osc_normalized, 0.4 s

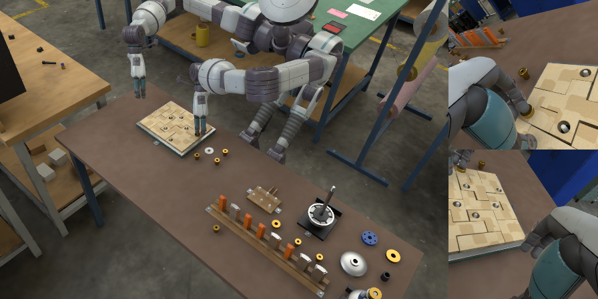R 576 -458 117, -1 0 -100, 71 71 0, 79, tips 21 8 153, 30 108 155, 6 107 155. L 541 -122 59, 5 1 -100, -64 -77 -4, 37, tips 21 -28 153, 30 -85 153, 6 -87 155. Base. Camera 1453 703 1243, -55 -40 -73, -64 77 6

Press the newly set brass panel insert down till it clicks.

[0.000, 0.000, 0.000, 0.000, 0.000, 0.000, -0.33, 0.000, 0.000, 0.000, 0.000, 0.000, 0.000, 0.000, 0.000, 0.000, 0.017, 0.015, 0.172, 0.019, -0.052, 0.007, 0.25, 0.001, 0.013, 0.000, -0.002, -0.031, 0.006, 0.000, -0.012, 0.000, 0.000, 0.000, 0.000]
